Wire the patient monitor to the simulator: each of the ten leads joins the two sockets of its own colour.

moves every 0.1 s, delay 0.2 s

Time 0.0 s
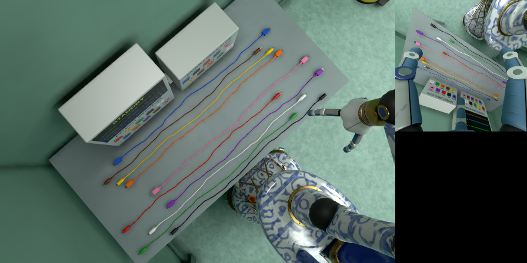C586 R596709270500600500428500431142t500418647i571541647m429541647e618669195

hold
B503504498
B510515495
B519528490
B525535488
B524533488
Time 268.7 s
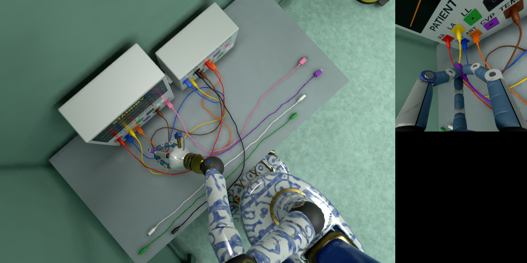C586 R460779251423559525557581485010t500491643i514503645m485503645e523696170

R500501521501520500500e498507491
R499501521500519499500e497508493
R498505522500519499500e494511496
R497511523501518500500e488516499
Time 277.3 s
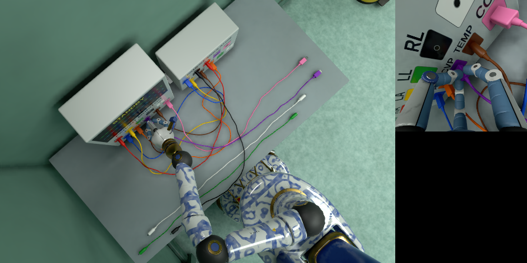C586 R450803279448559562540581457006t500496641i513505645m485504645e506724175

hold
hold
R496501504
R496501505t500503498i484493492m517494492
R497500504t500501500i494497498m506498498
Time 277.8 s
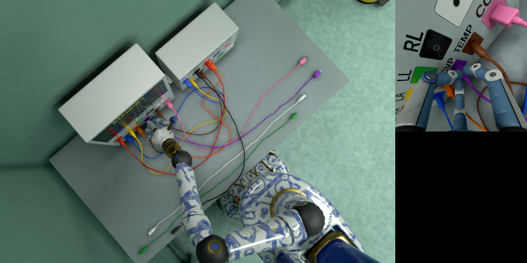C586 R450803280448559561540581457006t500496641i513505645m485504645e506724175

R498500502t500499500i501500500m499500500
R499499501t500498501m499500500
R500499500t500497500i501501499m499501499
R501498499t500496501i501501500m499501500
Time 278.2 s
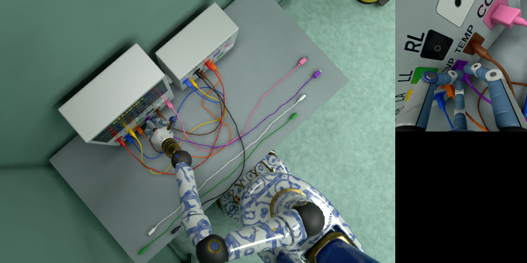C586 R449802280448559561540581457009t500496641i515505646m484504646e506723175

R502498498t500492502i504503500m496503500
R505497495t500489504i504505501m496506501
R508497491t500489504
R513494483t500491503m500503501
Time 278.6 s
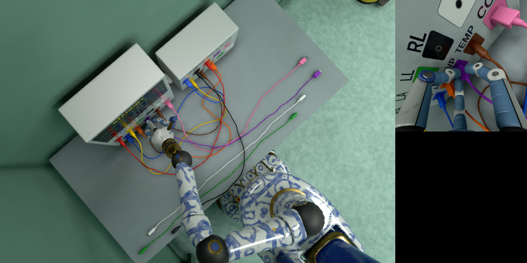C586 R450802279447559561540581457017t500489642i517507645m481506645e506723175

R516490476500498500500
R515480467500494500500t500497501m501501500
R511473461500490500500t500500501i498500500m502500500
R504473456500486500500t500503499i495498498m505498498
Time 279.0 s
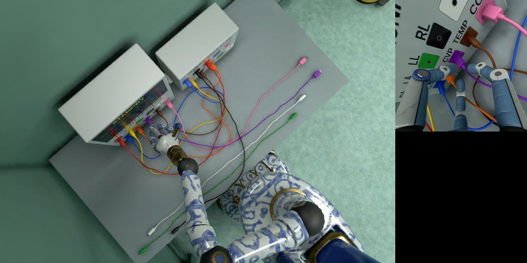C586 R455799271446559560541581458028t500479646i520511646m480511647e509720168

R498480453500483500500t500501500i499500500m502499500
R495490451500481500500t500504498i495497498m506497498e518488479
R495498450500480500500t500509496i489494494m511493494e514496480
R495502450499480500500t500501500i499499500m502499500e512499482
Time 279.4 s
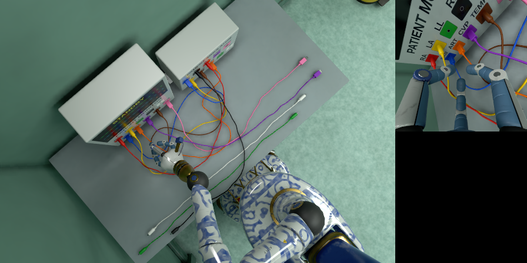C586 R456789252434559548549581467023t500480646i517510645m483510646e519710158

R495503450499480500500t500496502i504503502m495503502
R495504450499480500500i507504504
R495504450500480500500m495503502
R495504450500480500500e508500489
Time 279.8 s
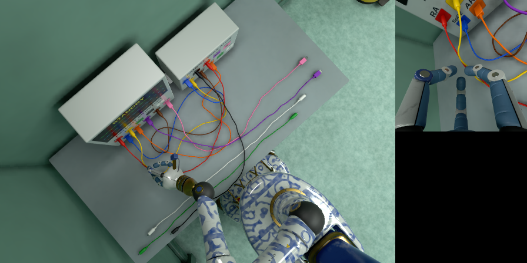C586 R454790231424559527556581482019t500481646i515509645m485508645e524709150

R495503450499479500500e507501490
R495504452499479500500
R495505455499480500500
R495505456499480500500
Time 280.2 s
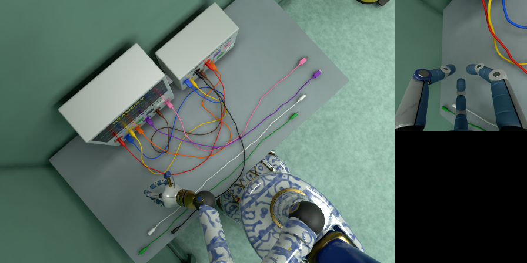C586 R452791209419559504559581498025t500480646i517510646m482510646e528708145

R495505457500480500500e500504497
R495505458500480500500e498507496
R496506458499480500500e497507497
R496506459499480500500e497506499
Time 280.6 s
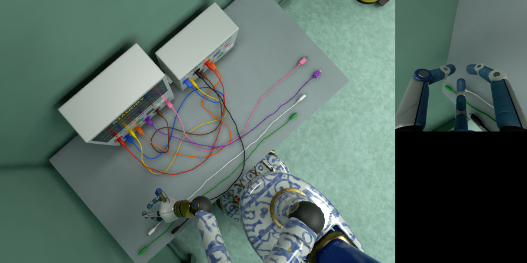C586 R449793190421559482557581515025t500480646i517510646m482510646e530709143

R495507459500480500500e497507499
R495510456500481500500e497510497
R495513455499483500500e497513494
R495517460499487500500
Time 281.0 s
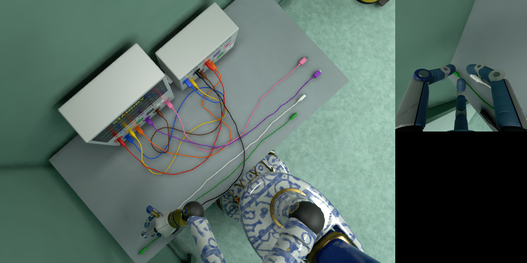C586 R447796171430559460551581530025t500480646i517510646m482510646e529712141

R496518467499492500500
R498516477500496500500
R499511485500497500500
R500506492
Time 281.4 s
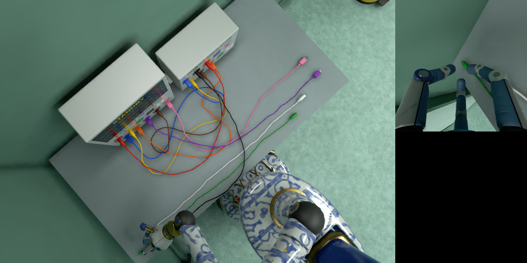C586 R446803157437559449546581537025t500480646i517510646m482510646e528718139

hold
R500500500
hold
hold
R497502499
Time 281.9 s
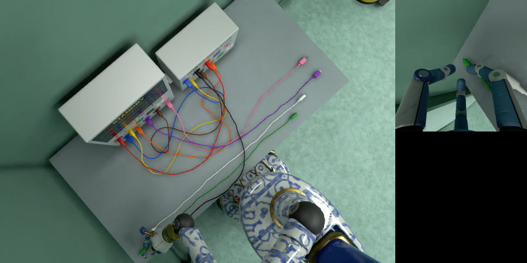C586 R445806152439559447545581538025t500480646i517510646m482510646e528719138

R494506498500501500500e498508498
R491510497e496512498
R490512496e495512500
R492512497e495512500
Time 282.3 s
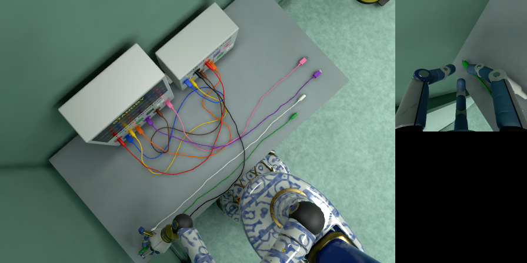C586 R444807152438559448545581538025t500480646i517510646m482510646e528721138

R495510498
R497508498
R498506499t500502500i498499500m502499500
R499506500t500505500i497498500m504498500
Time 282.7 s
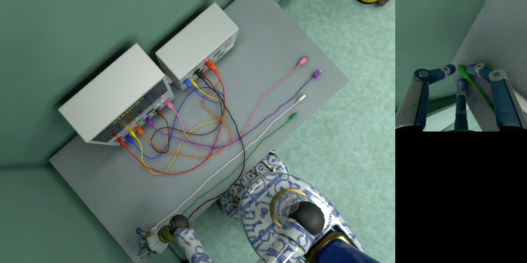C586 R440812150438559448545581538025t500480646i517510646m482510646e526726137

R500507500i497498500
R501507500t500505500i497499501m504500501
R500506500t500505500i496501501m504501501
Ri496502501m504502501
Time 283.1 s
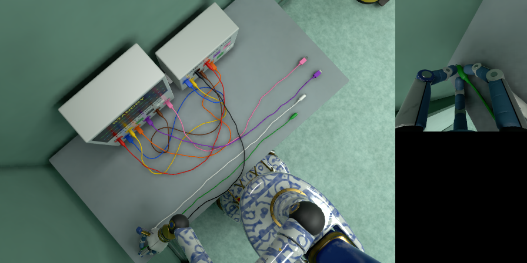C586 R440814150438559448545581538015t500484646i515504645m486504645e525727138

R499505499t500501499i498504500m502504500
R500505499t500503498i494502498m506502498
Rt500506496i491501496m510501496
R500501499t500508496i490501496m511501496
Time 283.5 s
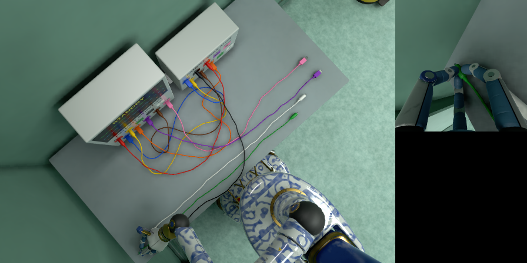C586 R440815151438559448545581538011t500487646i513501645m487501645e524728138

R500497499i490501496
R500493500t500506497m510500496
R500489500t500503498i489498495m510498495
R500487500t500501500e504492499
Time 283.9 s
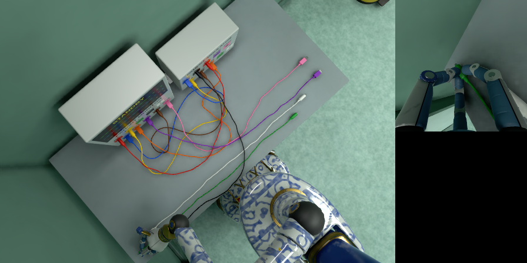C586 R440814150438559448545581538007t500491644i513503645m488503645e525727138

R500488500m511497494e504494498
R500492500
hold
hold
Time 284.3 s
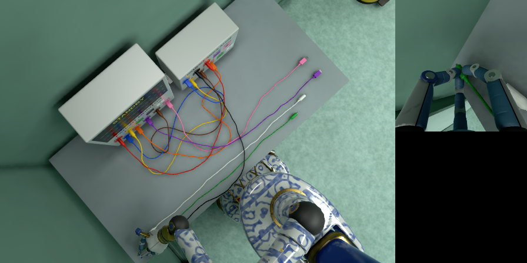C586 R440810150438559448545581538007t500491644i513503645m488503645e526724137

hold
R499495502500501500500
R498488503
R496478506500502500500i488497495
R494470509500503500500t500501500e506482504
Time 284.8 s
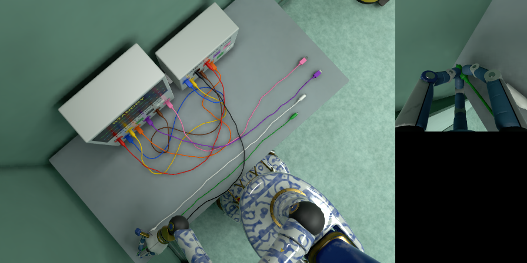C586 R440808151438559448545581538007t500491644i513503645m488503645e526723138

R493464517500505500500i488497494e507479505
R494462526500508500500e506477508
R497470538500511501500e504479510
R501481546500514501500t500500499e501486510
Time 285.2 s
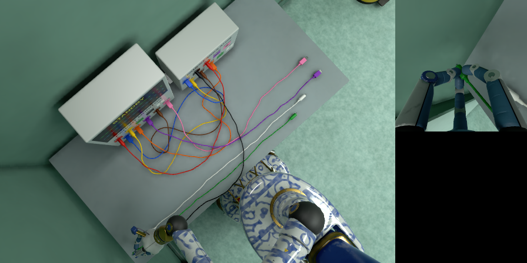C586 R437795156435559452547581535007t500491645i512503645m488503645e529716139

R503487551500516501500e498491510
R504489551499516500500i488498494e497492509
R503490552500516500500t500501500m512498494e496494510
R503490552500516501500e496494510
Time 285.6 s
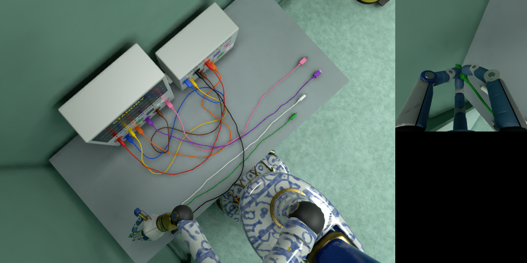C586 R438787176426558466552582524007t500490644i512503645m488503645e529709143

R504489552500516501500e495495511
R504489551500516501500e495495511
R504490551500517500500e495496511
R504491550500517500500e495497510
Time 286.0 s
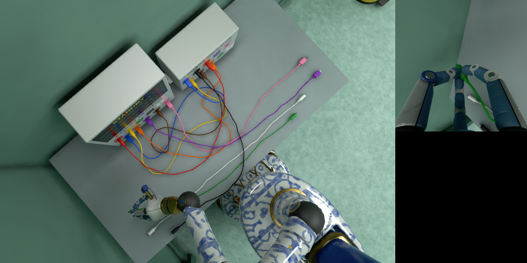C586 R439783198420557483556582512007t500490644i512503645m488503645e527706148

R507493547500517501500e496499507
R509496543501518501500t500500501e498500503
R510499539501519500500e499502500
R511500537500519500500e498503499
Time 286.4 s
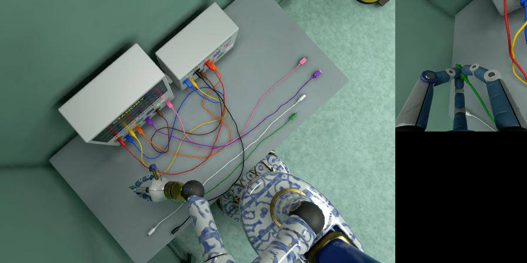C586 R442780219417556503556583497007t500490644i512503645m488503645e525705153

R511500536500519501500t500500499
R511500535501519501500
R511500536501519501500
R510500536501519500500
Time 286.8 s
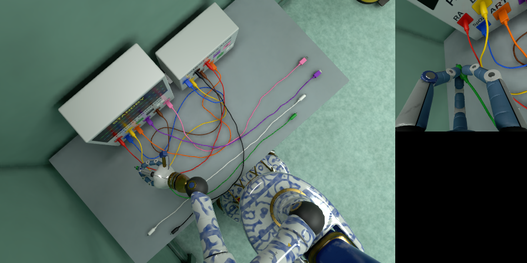C586 R446779236421556526553583482007t500490645i512503645m488503645e524706153

R510500536500519500500
R510500535500519501500
R509502538501519501500m513498494e490509507
R506506538501518500500e487512510
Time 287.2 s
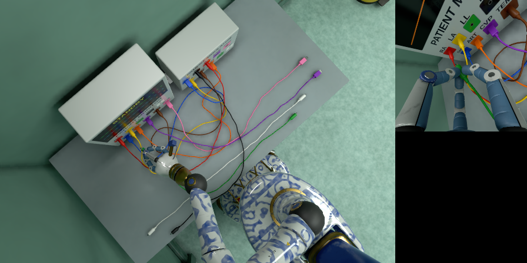C586 R450780249429555544547583471008t500490644i512503645m488503645e522707155

R500513533500513500500
R493519525500507500500
R491518517
R493514510
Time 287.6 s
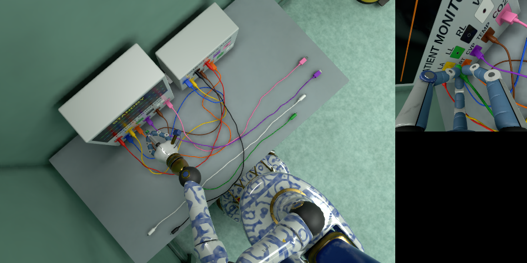C586 R453783266442555560538584460008t500490644i512503645m488503645e517711160

R496507504
R499502501
hold
hold
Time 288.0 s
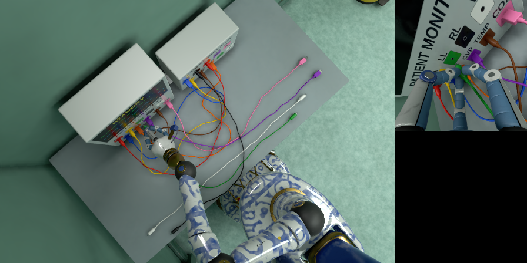C586 R450788270443554561537584460008t500490644i512503645m488503645e512717164

hold
R499500500500502500500t500502500i485497492m515497492
R497500501501503500500t500503499i484496491m517496491
R496499502
R496500504500502500500i483495491
R497500505m517496490
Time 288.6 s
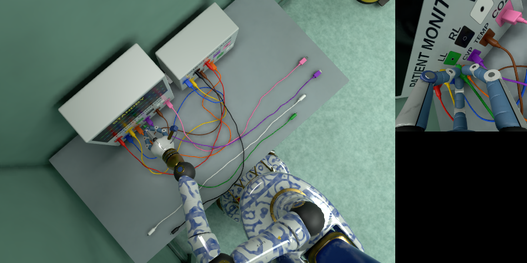C586 R450788270444554563536584460007t500490645i512503645m488503645e512717163

R497500505
R497499504
R496499504i484496491m517496491
R496499504
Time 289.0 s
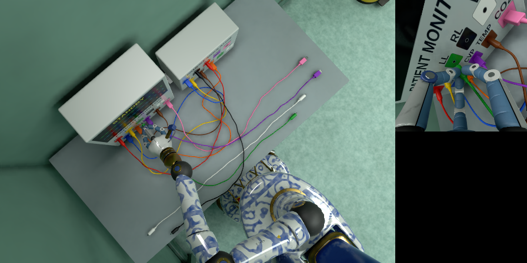C586 R448788272445554564536584459007t500491644i512503645m488502645e511717165

R497499504i483496491
R498499504
R498499504
R497499504
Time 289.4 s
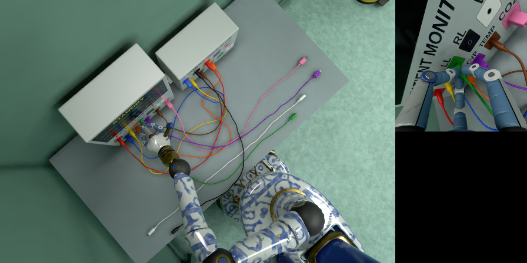C586 R447788274445554564536584459007t500491644i512503645m488502645e511717167

R497499504
hold
R498500503
hold
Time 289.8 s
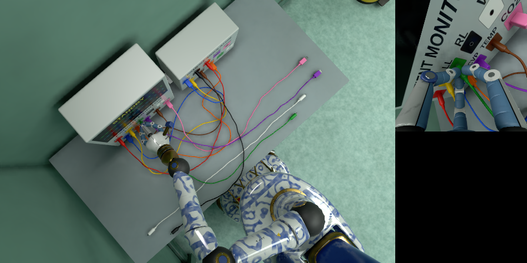C586 R446788275445554564536584459006t500491644i512503645m488503645e510716169

hold
R499500503499500502500
R499500504496500505500
R500500504493500508500
R500500504492500509500
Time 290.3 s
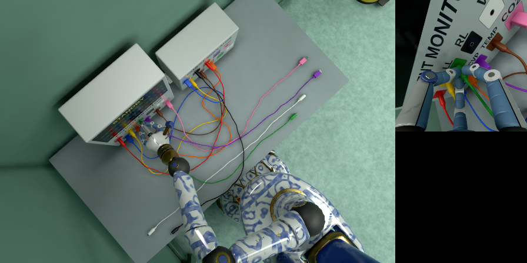C586 R446788275444554563535584458006t500491644i512503645m488503645e510716169

Ri483496490
R498500503502500499500
R497500502506500494500
R497501502508500491500
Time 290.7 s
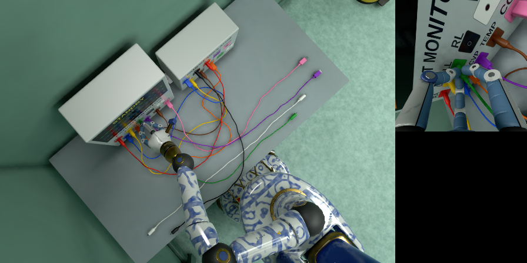C586 R446788275439554559527583452006t500491644i512503644m488503645e510715172

R497501502508500491500
R497500501508500491500
R497500502508501491500
R497501502509501491500
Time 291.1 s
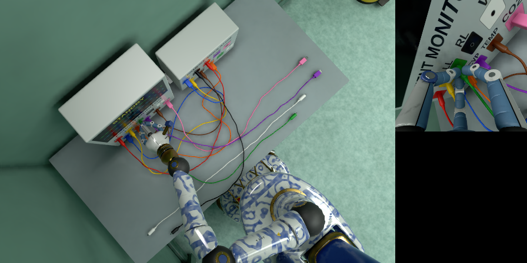C586 R446788275446554564537584461006t500491644i512503644m488503645e510716169

Rt500501500
R498500503499500501500
R500500504494500507500
R500500505492500509500i482496490m517496490
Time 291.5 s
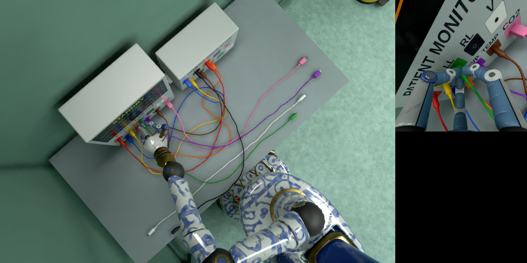C586 R445788275451553569545583468006t500491644i512503644m488503645e510718167

R499500504494500507500
R499500504497500504500m517495490
hold
hold
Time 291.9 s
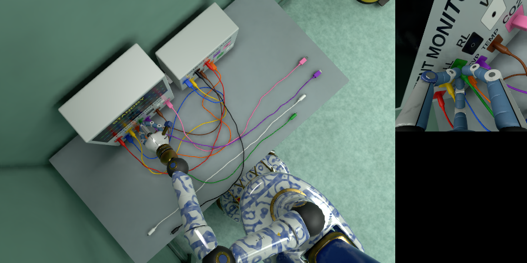C586 R446788275446554564537584460006t500492644i512503644m488504644e510716169

R499500502
hold
R500500502
Ri482497491
R500500501
hold
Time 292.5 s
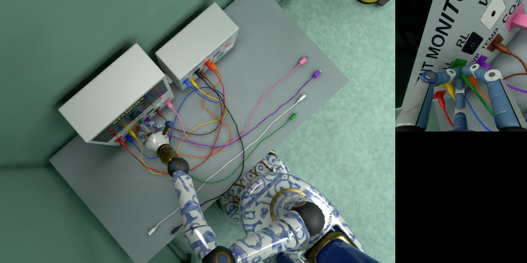C586 R446788275445554564536584460006t500491644i512503644m488504644e510716169

hold
R500500502i483497491
Rm516495491
Ri488497494m512496494
Rt500501500i496499498m504499498
Rt500499500i501500500m500501500
Rt500498500i501501500m499501500
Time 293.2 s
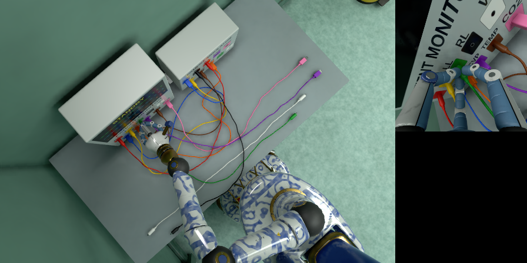C586 R446788275445554564536584460006t500491644i512503644m488504644e510716169

Rt500497500i501501500m499501500
Rt500497500i501501500m499501500
hold
hold
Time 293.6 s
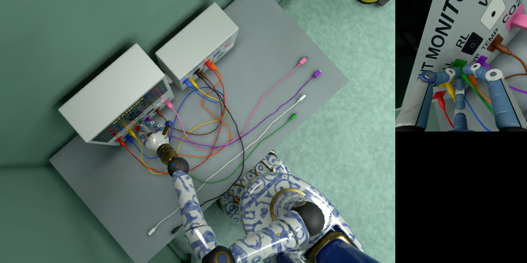C586 R446788275445554564536584460011t500490644i514504645m486505645e510716169

R501501499
R504503496504500504500i499500500
R506504492507501507500t500501500i498499500m500499500e496551464
R506505490510501509500e499569459
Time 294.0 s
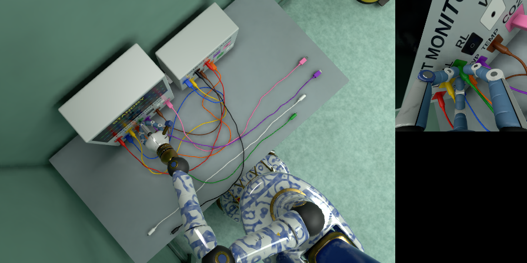C586 R446788275445554564536584460013t500488644i514505645m485506645e510717169

R506508491510501509500t500498502i500503502m501503502e505579461
R505510494509500508500t500500502i497502502m503502502
R504509495507500506500t500497501e514580480
R502507496504500504500t500498500i496499500m505498500e513557488
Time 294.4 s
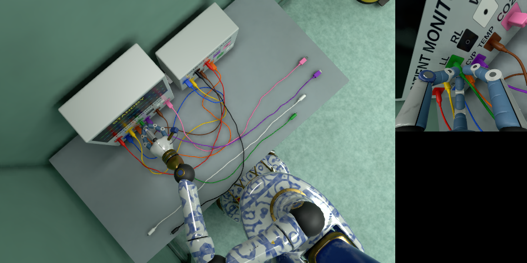C586 R448790273441540570526592470012t500488645i513505645m485506645e510741154

Ri495497500m505497500e507528496
Ri495497500m505497500
R499499501i495497500m505497500e501507501
R499497502i495497499m505497499e501507501
